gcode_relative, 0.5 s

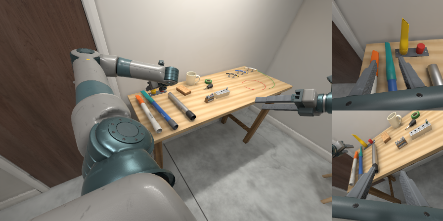R 680 310 1036, -20 83 -52, 75 -21 -63, 62. L 336 773 961, -9 78 -62, 99 11 0, 54. Camera 92 80 1395, 34 68 -65, 90 -44 0

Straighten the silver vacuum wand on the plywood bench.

T1 G91 G1 X0.0 Y-0.1 Z0.0
T2 G91 G1 X41.8 Y-33.5 Z-19.7 A0.6 B-6.8 C-1.3 S39.2
